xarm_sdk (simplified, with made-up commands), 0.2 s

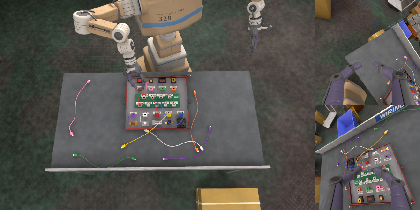R 464 -350 282, 59 2 -80, -53 -74 -41, 27, tips 0 -22 146, 0 22 147. L 464 351 283, 59 -2 -80, 53 -75 41, 27, tips 0 22 146, 0 -22 146. Base. Camera 993 -427 1437, -32 11 -94, 34 94 0
right.set_servo_cartesian([464.3, -349.7, 281.6, -152.9, -25.4, -47.7])
right.set_gripper_position(184)
right.move_thumb(0.0, -22.3, 146.3)
right.move_index(0.0, 21.7, 146.9)
left.set_servo_cartesian([463.6, 350.9, 282.8, 153.2, -25.6, 47.5])
left.set_gripper_position(182)
left.move_thumb(0.0, 22.0, 146.1)
left.move_index(0.0, -21.7, 146.4)
base.move(0.0, 0.0, 0.0)

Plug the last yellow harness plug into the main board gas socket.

right.set_servo_cartesian([463.8, -349.3, 281.9, -152.9, -25.4, -47.7])
right.move_thumb(0.0, -22.7, 146.3)
right.move_index(0.0, 22.0, 147.0)
left.set_servo_cartesian([463.1, 351.4, 282.8, 153.1, -25.6, 47.5])
left.set_gripper_position(181)
left.move_thumb(0.0, 21.8, 146.1)
left.move_index(0.0, -21.5, 146.4)
base.move(11.9, 6.2, -5.4)
